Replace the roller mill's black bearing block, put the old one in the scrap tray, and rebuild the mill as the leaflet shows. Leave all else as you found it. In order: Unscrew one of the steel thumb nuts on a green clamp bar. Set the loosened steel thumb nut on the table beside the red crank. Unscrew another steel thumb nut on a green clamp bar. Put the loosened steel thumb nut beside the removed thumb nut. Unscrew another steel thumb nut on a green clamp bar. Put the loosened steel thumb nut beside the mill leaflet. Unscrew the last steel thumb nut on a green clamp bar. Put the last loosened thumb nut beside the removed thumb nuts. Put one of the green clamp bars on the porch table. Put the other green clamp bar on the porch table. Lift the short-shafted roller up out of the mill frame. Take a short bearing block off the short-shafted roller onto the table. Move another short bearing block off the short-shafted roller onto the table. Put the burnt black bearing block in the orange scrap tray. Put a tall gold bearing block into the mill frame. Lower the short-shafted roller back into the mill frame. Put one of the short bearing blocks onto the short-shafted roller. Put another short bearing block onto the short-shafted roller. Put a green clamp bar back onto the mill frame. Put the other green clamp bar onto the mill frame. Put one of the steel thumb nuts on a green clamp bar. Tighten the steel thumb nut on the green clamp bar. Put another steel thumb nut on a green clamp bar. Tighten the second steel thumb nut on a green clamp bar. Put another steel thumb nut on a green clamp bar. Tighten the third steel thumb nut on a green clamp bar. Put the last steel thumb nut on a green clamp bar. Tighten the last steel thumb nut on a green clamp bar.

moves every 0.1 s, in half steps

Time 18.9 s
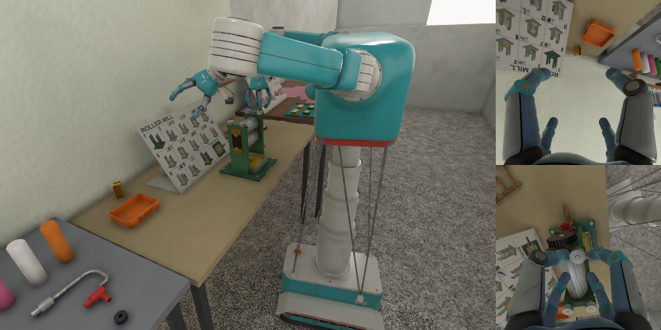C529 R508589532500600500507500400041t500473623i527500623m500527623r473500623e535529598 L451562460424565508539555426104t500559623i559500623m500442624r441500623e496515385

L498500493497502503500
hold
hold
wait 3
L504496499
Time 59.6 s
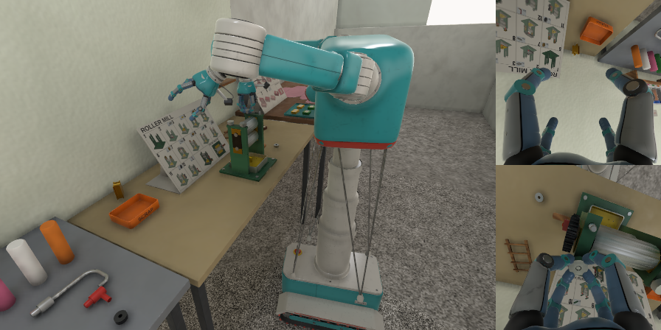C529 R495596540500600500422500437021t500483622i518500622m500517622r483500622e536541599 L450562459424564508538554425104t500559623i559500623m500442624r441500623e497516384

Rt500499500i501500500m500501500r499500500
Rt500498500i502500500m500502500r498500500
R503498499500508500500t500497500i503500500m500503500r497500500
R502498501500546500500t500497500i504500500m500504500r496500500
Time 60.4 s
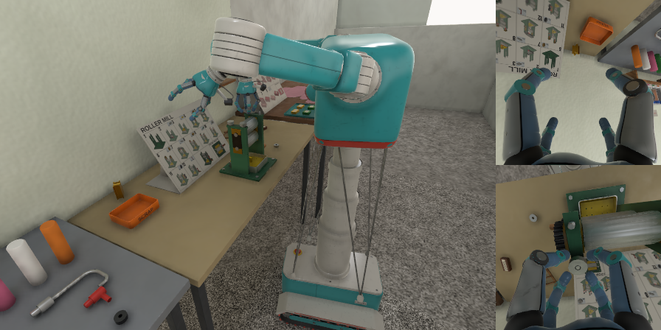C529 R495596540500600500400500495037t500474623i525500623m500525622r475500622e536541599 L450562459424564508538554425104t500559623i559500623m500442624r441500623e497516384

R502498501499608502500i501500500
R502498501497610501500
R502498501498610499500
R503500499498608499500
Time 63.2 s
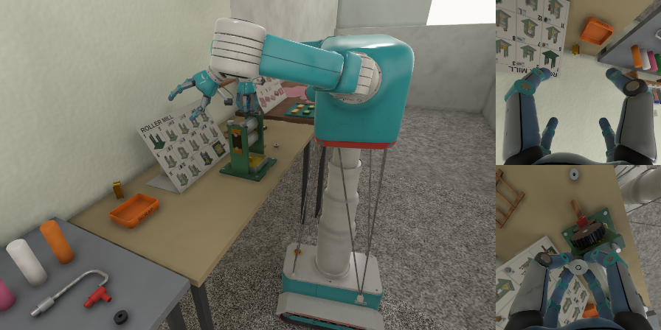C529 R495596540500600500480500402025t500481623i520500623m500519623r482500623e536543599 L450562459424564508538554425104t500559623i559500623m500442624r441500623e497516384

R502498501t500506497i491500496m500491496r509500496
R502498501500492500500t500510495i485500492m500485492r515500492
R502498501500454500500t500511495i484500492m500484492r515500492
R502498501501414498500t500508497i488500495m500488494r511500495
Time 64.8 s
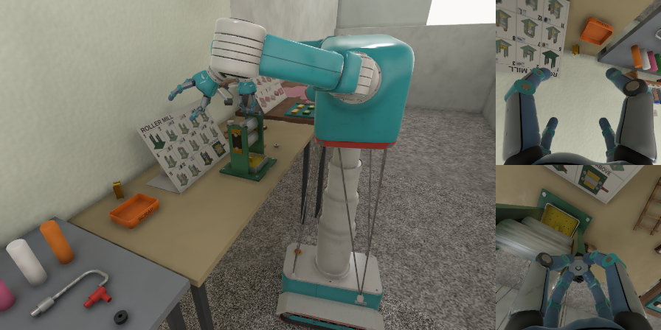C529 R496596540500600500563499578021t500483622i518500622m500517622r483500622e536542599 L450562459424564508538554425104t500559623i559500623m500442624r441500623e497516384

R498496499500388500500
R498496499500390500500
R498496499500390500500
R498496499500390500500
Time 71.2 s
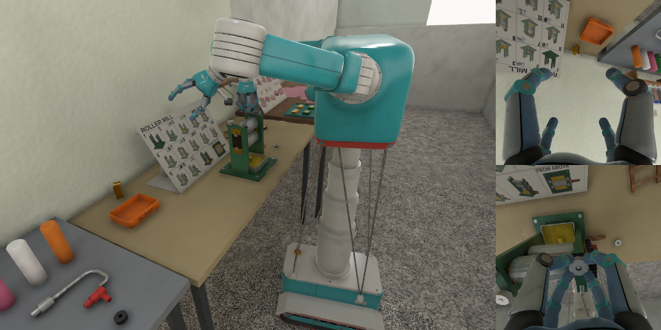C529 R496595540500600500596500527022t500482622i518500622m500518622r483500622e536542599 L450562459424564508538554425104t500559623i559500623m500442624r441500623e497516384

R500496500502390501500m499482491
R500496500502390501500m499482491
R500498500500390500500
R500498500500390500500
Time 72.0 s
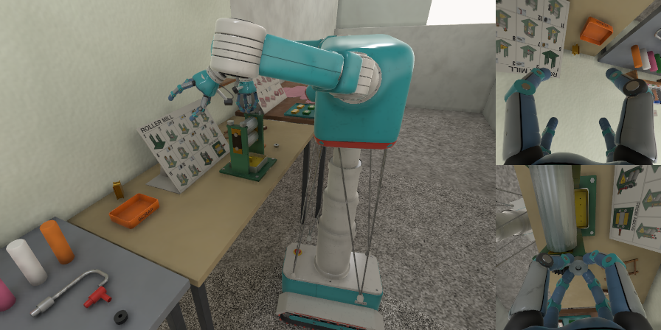C529 R496595540500600500467500594022t500482622i518500622m500517622r483500622e536541599 L450562459424564508538554425104t500559623i559500623m500442624r441500623e497516384

R501498498500390500500m498483491
R501498498501390498500m498483491
R501496498501390498500m498482491
R501496498502390501500m498483491
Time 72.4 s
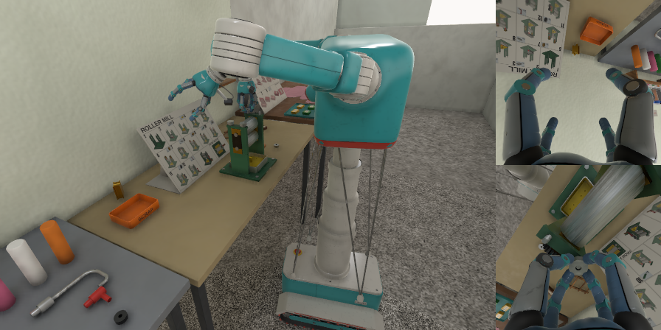C529 R496595540501600500409501542022t500482622i518500622m500517622r483500622e536541599 L450562459424564508538554425104t500559623i559500623m500442624r441500623e497516384

R501498498500390500500m498483491
R501498498500390500500m498483491
R501498498502390501500m498483491r517501491
R501498498502390501500m498483491
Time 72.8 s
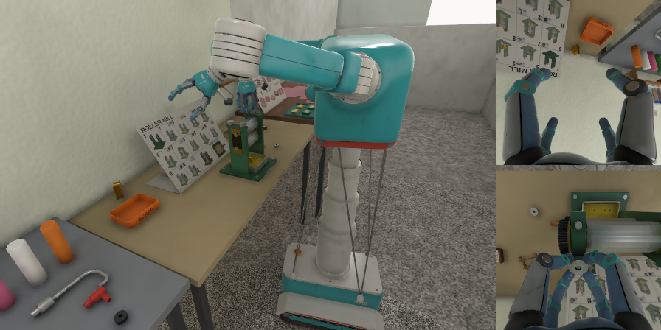C529 R496595540500600500404500471022t500482622i518500622m500517622r483500622e536541599 L450562459424564508538554425104t500559623i559500623m500442624r441500623e497516384

R501498498500398500500t500508496i486500493m498487493r513500493
R501498498500434500500t500503499i495500498m499495498r505500498
R503498499500474500500t500499500i501500500m500501500r499500500
Rt500498500i502500500m500502500r498500500
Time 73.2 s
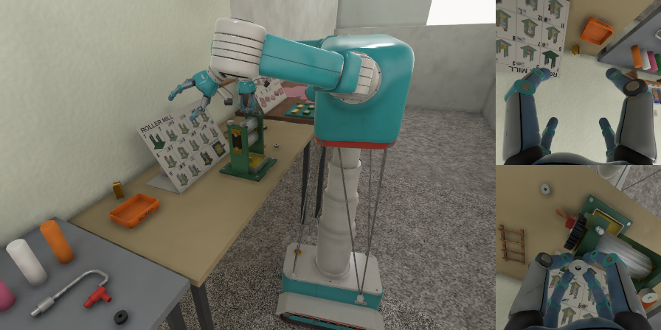C529 R496595540500600500430500429025t500481623i519500623m500519623r481500623e536541599 L450562459424564508538554425104t500559623i559500623m500442624r441500623e497516384

R502498501500508500500t500497500i503500500m500503500r497500500
R502498501500548500500t500496500i504500500m500504500r496500500
R502498501500586500500t500494500i506500500m500506500r494500500
R501498498500606500500m500506500r494500500
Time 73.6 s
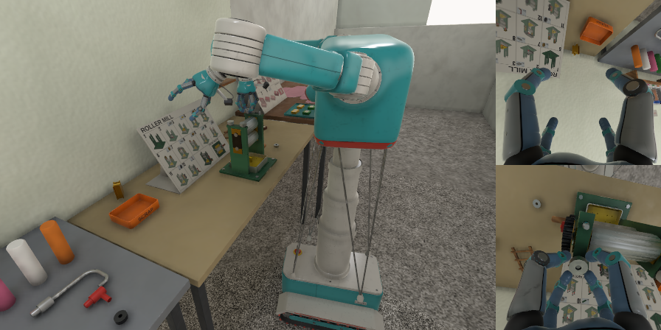C529 R495595540500600500406500465034t500475623i524500622m500523622r477500623e536541599 L450562459424564508538554425104t500559623i559500623m500442624r441500623e497516384

R501498498499610502500e500494500
R502498501499610502500i502500501m500502501r498500501
R502498501499610502500m500501501
R502500501498610499500
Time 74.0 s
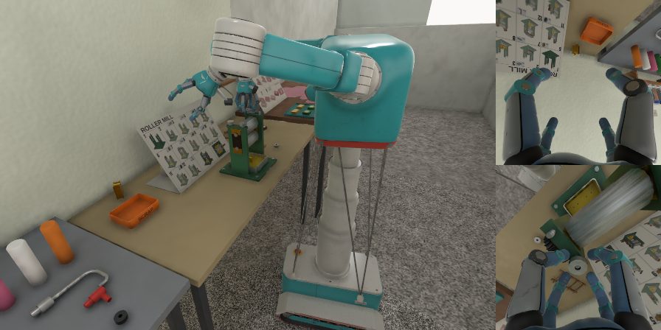C529 R495595540500600501406500535039t500473623i527500623m500526623r474500623e536540599 L450562459424564508538554425104t500559623i559500623m500442624r441500623e497516384

R503498499498608499500
R503498499499608502500
R503498499499608502500
R502498501497610501500
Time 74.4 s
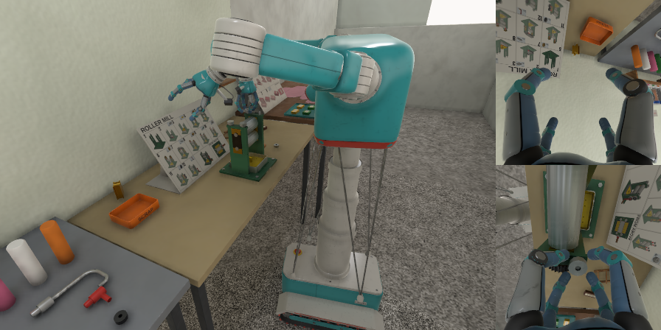C529 R495595540500600500460500592040t500473623i527500623m500527623r474500623e536541599 L450562459424564508538554425104t500559623i559500623m500442624r441500623e497516384

R502498501498610499500
R502498501500608500500
R503500499500608500500
R503498499499610502500
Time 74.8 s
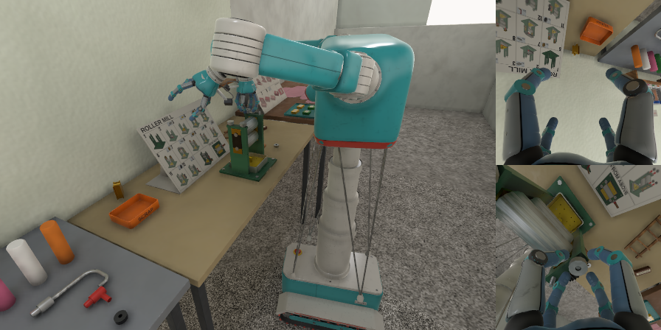C529 R496595540500600500548500588040t500473623i527500623m500527623r474500623e536541599 L450562459424564508538554425104t500559623i559500623m500442624r441500623e497516384

R502498501499610502500
R502498501499610502500
R501498498498610499500
R503498499498610499500
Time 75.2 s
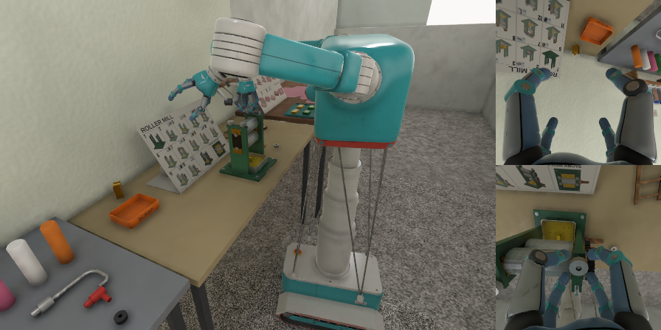C529 R495595540500600500597500525040t500473623i527500623m500527623r474500623e536542599 L450562459424564508538554425104t500559623i559500623m500442624r441500623e497516384

R503500499500608500500
R502498501499608502500e500494500
R502498501499610502500
R502498501500610500500
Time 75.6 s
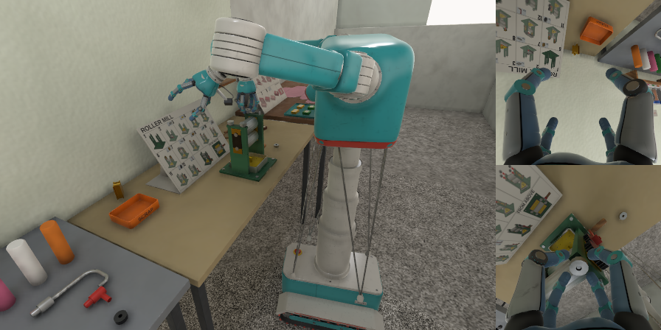C529 R495595540500600500585500447040t500473623i527500623m500527623r474500623e536541599 L450562459424564508538554425104t500559623i559500623m500442624r441500623e497516384

R503500499498608499500
R501498498497610501500
R500498500499610502500t500503501i496500500m500497500r503500500
R502498501500610500500t500502499i495500498m500495498r505500498
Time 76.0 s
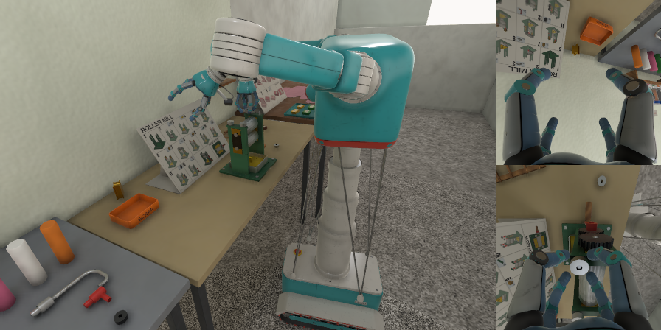C529 R495595540500600500520500402037t500475623i525500623m500525623r475500623e536542599 L450562459424564508538554425104t500559623i559500623m500442624r441500623e497516384

R503498499498602499500t500506498i489500496m500489496r511500496
R503498499500566500500t500505500i495500500m500495500r505500500
R503498499500526500500t500502501
Rt500502502i504500502m500504502r496500502
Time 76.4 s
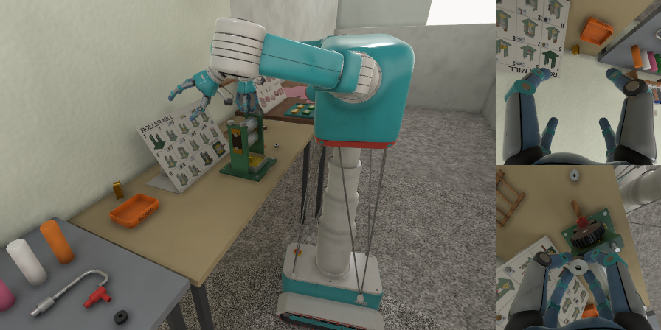C529 R495595540500600500480500402028t500479623i521500623m500520623r480500623e536542599 L450562459424564508538554425104t500559623i559500623m500442624r441500623e497516384

Rt500504500i504500500
R502500501500500500500t500504499i494500498m500494498r506500498
Rt500508496i485500494m500485494r515500494
Rt500512493i478500490m500479490r521500490
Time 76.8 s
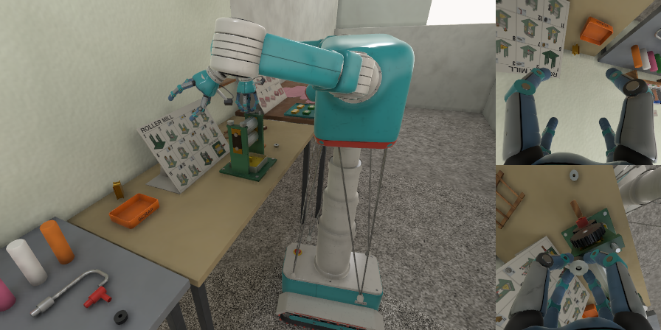C529 R496595540500600500480500402023t500482623i519500622m500518622r482500622e536542599 L450562459424564508538554425104t500559623i559500623m500442624r441500623e497516384

R501498498500492500500i481500491
R503496499500458500500
R503496499500420500500
R503496499502402501500
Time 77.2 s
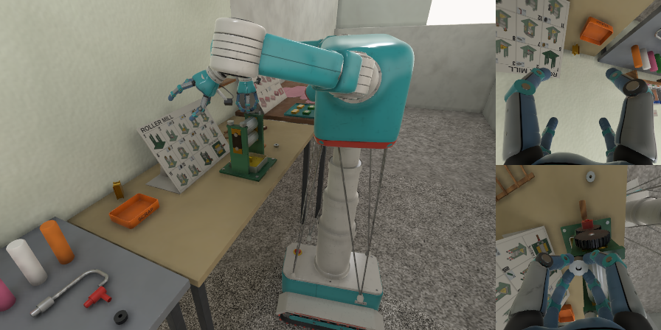C529 R495595540500600500519500402022t500482622i518500622m500518622r483500622e536542599 L450562459424564508538554425104t500559623i559500623m500442624r441500623e497516384

R502496501502398501500
R502496501502396501500
R502496501500396500500
R502496501500398500500
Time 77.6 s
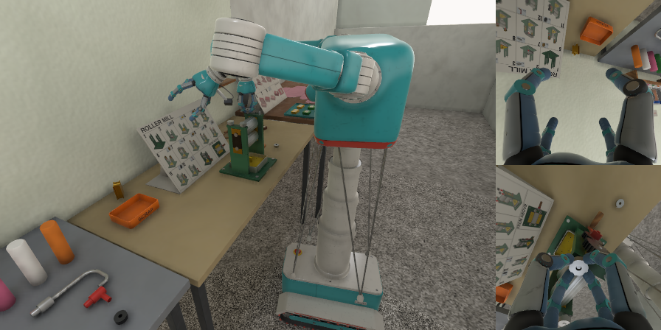C529 R496595540500600500576500435022t500482622i518500622m500518622r483500622e536542599 L450562459424564508538554425104t500559623i559500623m500442624r441500623e497516384

R500496500502398501500
R500496500502398501500
R500496500502396501500
R500496500500398500500
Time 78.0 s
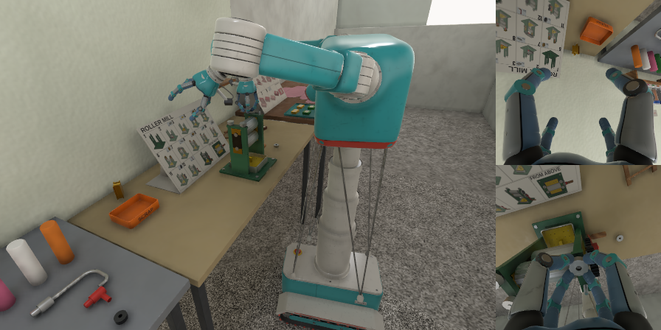C529 R496595540500600500599500515022t500482622i518500622m500518622r483500622e536542599 L450562459424564508538554425104t500559623i559500623m500442624r441500623e497516384

R500496500500398500500
R500496500500398500500
R500496500502398501500
R500498500502398501500
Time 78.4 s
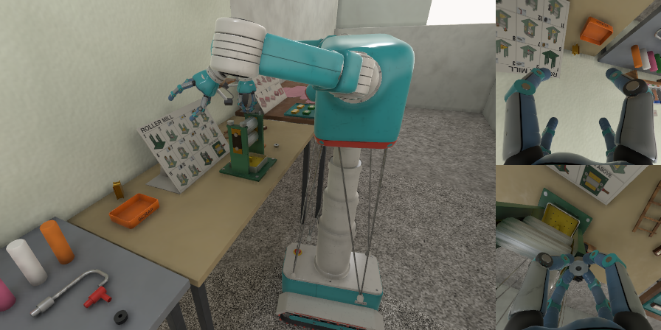C529 R496595540500600500562500579022t500482622i518500622m500518622r483500622e536541599 L450562459424564508538554425104t500559623i559500623m500442624r441500623e497516384

R500498500500398500500
R500498500500396500500t500510495i482499491r517499491
R500496500500404500500i482499491r517499491
R500488500502440501500i482499491r517499491
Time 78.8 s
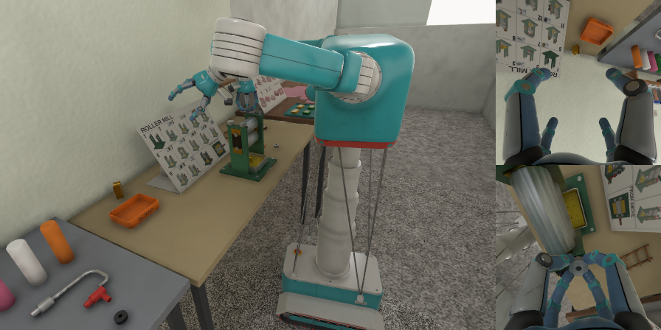C529 R496594540500600500496500600022t500482622i518500622m500518622r483500622e536541599 L450562459424564508538554425104t500559623i559500623m500442624r441500623e497516384

R503476499500476500500i482499491r517499491
R503472499i482499491r517499491
R502474501i482498491r517498491
Ri482498491r517498491
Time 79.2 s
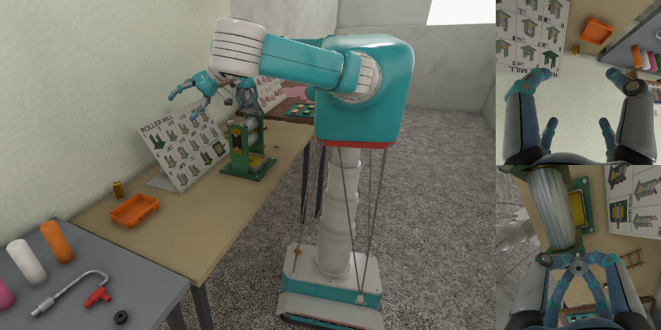C529 R495589540500600500491500600022t500482622i518500622m500518622r483500622e536538599 L450562459424564508538554425104t500559623i559500623m500442624r441500623e497516384

R503494499i482498491r517498491
Ri482498491r517498491
Ri482498491r517498491
R502496501500502500500i482498490r517498491
R503490503500506500500i482498490r517498491
R506484508502512501500i482498490r517498491
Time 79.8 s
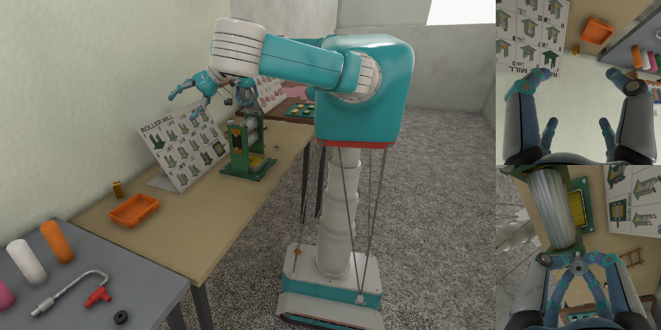C529 R496589540500600500492500600022t500482622i518500622m500518622r483500622e536538599 L450562459424564508538554425104t500559623i559500623m500442624r441500623e497516384

R514484521502522501500i482498491r517498491
R521490534499530502500t500510496i482498491r517498491
R526496548497534501500i482498491r517498491
R531502554500536500500i482498490r517498491
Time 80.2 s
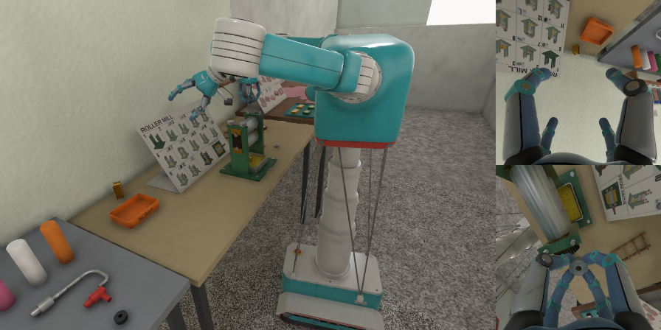C529 R499587547500600500513500599022t500482622i518500622m500518622r483500622e541536605 L450562459424564508538554425104t500559623i559500623m500442624r441500623e497516384

R531508554501536498500t500510495i482498490r517498491
R528512551500536500500i482498491r517498491
R525516546500536500500i482497491r517497491
R524520542500536500500i482497491r517497491
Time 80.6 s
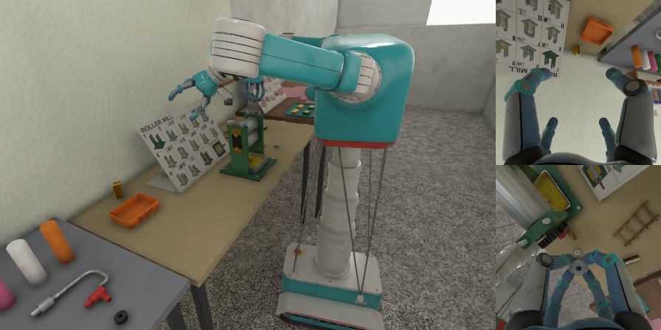C529 R505589558500600500539500592022t500482622i518500622m500518622r483500622e550537614 L450562459424564508538554425104t500559623i559500623m500442624r441500623e497516384

R523526539500536500500i482497490r517497491e539502529
R520532536500536500500i482497490r517497491
R517538531500536500500i482497490r517497491
R515544526500536500500i482497490r517497491
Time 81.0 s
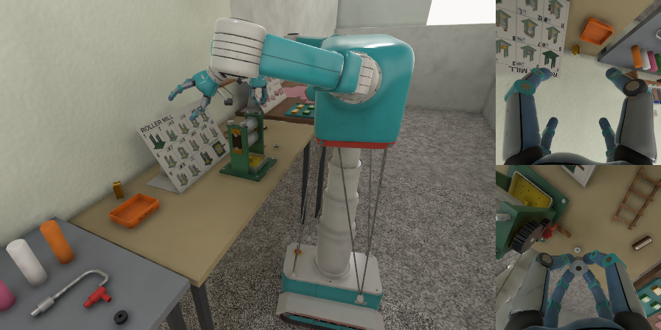C529 R510597566500600500563500578022t500482622i518500622m500518622r483500622e557539619 L450562459424564508538554425104t500559623i559500623m500442624r441500623e497516384

R513550523500536500500i482497491r517497491
R512556521500536500500i482497491r517497491
R511558518499536502500i482497490r517497491
R510558516499536502500i482497490r517497491
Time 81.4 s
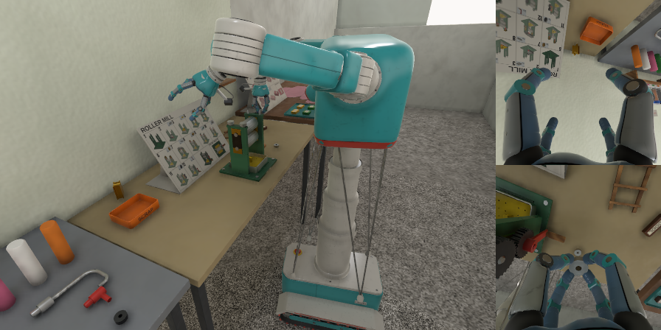C529 R512609570500600500581500558022t500482622i518500622m500518622r483500622e561544621 L450562459424564508538554425104t500559623i559500623m500442624r441500623e497516384

R510558516498536499500i482497490r517497491
R508558515498534499500i482497490r517497491
R508560515500536500500i482497490r517497491
R510560514499536502500i482497490r517497491
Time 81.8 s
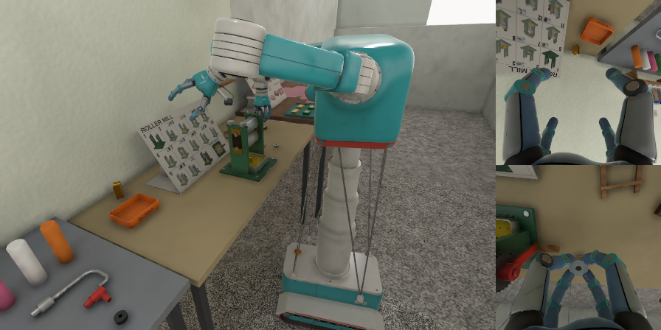C529 R514622574501600500594499535022t500482622i518500622m500518622r483500622e564551622 L450562459424564508538554425104t500559623i559500623m500442624r441500623e497516384

R508556513499536502500i482497490r517497491
R508556515500536500500i482497490r517497491
R507556511500536500500i482497490r517497491
R506558508500536500500i482497490r517497491
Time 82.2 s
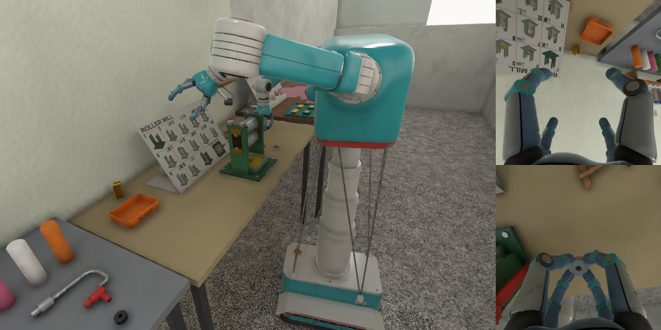C529 R516635577500600500600500508022t500482622i518500622m500518622r483500622e567559622 L450562459424564508538554425104t500559623i559500623m500442624r441500623e497516384

R504558506500534500500i482496490r517496491e502532492
R503558505500530500500i482496490r517496491e501528492
R501548503499524502500i482496490r517496491
R502538501499516502500i482496490r517496491
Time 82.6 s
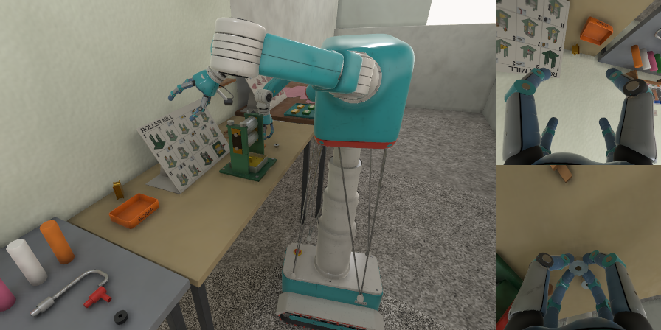C529 R516647578500600500599500486022t500482622i518500622m500518622r483500622e567565620 L450562459424564508538554425104t500559623i559500623m500442624r441500623e497516384

R500530500500508500500i482496490r517496491
R500524500i482496490r517496491
R500512500i482496490r517496491
R503502499i482496491r517496491
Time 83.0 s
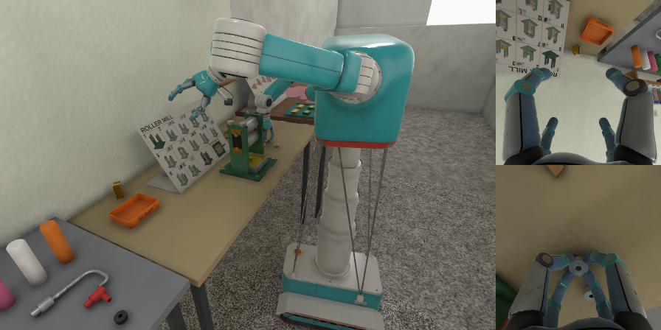C529 R516652578500600500598500482022t500482622i518500622m500518622r483500622e567568619 L450562459424564508538554425104t500559623i559500623m500442624r441500623e497516384

Ri482496491m499483492r517496491
Ri482496491r517496491
Ri482496490r517496491
R500502500i482496490r517496491
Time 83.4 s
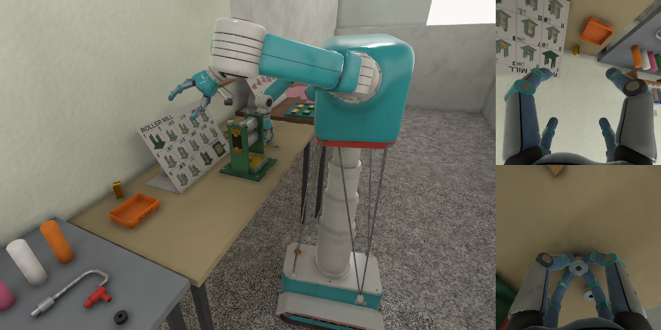C529 R517653578500600500598500482022t500482622i518500622m500518622r483500622e567568619 L450562459424564508538554425104t500559623i559500623m500442624r441500623e497516384

R500504500i482496490r517496491
R501506498i482496490m499484491r517496491
R502506501i482496490m499484491r517496491
R502506501i482496490m499484491r517496491
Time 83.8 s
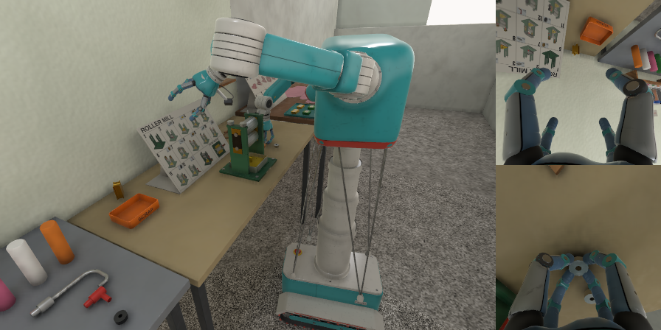C529 R516654578500600500598500482022t500482622i518500622m500518622r483500622e567569619 L450562459424564508538554425104t500559623i559500623m500442624r441500623e497516384

R502506501i482496491m499484492r517496491
R502498501i482496491m499484492r517496491
Rt500510495i482496491m499484492r517496491
Ri482496490m499484492r517496491
